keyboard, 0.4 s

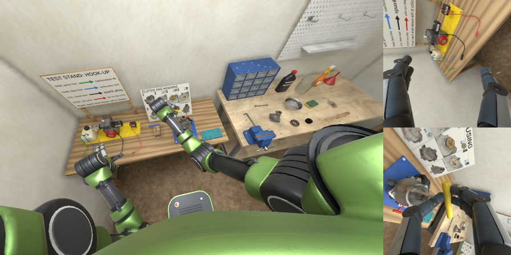R -125 694 572, 27 59 76, 19 -81 56, 7, tips 0 -12 144, 12 12 146, -12 12 146. L -457 686 236, -46 65 61, 39 76 -51, 126, tips 0 75 145, 12 -74 147, -12 -74 147. Base. Head -12 58. Camera 1834, 0 85 53, 100 0 0

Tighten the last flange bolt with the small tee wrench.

R> d1 w6 e24 x7
